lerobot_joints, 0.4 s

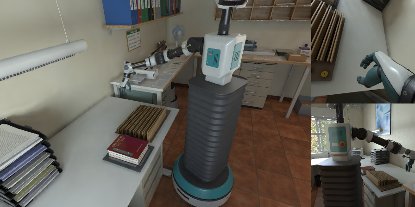R joints 8 64 47 85 -63 -45, 284 -706 153, -24 6 -97, 97 2 -24, 32, tips 15 23 124, 23 70 125, 6 71 125, -9 40 66, -21 39 59. Torso joints 439. Base. Camera 1012 553 864, -55 -66 -51, -75 66 -4
{"j1.pos": 7.7, "j2.pos": 64.1, "j3.pos": 46.6, "j4.pos": 84.6, "j5.pos": -63.2, "j6.pos": -45.2, "grip.pos": 33, "thumb_x.pos": 15.0, "thumb_y.pos": 23.5, "thumb_z.pos": 124.3, "index_x.pos": 23.4, "index_y.pos": 70.2, "index_z.pos": 125.1, "middle_x.pos": 6.4, "middle_y.pos": 70.6, "middle_z.pos": 124.9, "ring_x.pos": -9.4, "ring_y.pos": 39.8, "ring_z.pos": 65.8, "little_x.pos": -21.2, "little_y.pos": 38.8, "little_z.pos": 59.1, "t1.pos": 439.1, "forward.pos": 0.0, "left.pos": 0.0, "turn_left.pos": 0.0}

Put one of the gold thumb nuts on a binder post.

{"j1.pos": -0.9, "j2.pos": 65.3, "j3.pos": 50.3, "j4.pos": 96.2, "j5.pos": -60.6, "j6.pos": -59.3, "grip.pos": 33, "thumb_x.pos": 15.1, "thumb_y.pos": 23.3, "thumb_z.pos": 124.3, "index_x.pos": 23.3, "index_y.pos": 70.2, "index_z.pos": 125.1, "middle_x.pos": 6.4, "middle_y.pos": 70.7, "middle_z.pos": 124.9, "ring_x.pos": -9.5, "ring_y.pos": 39.5, "ring_z.pos": 66.1, "little_x.pos": -21.3, "little_y.pos": 38.9, "little_z.pos": 58.4, "t1.pos": 439.1, "forward.pos": -0.1, "left.pos": 0.0, "turn_left.pos": 0.0}
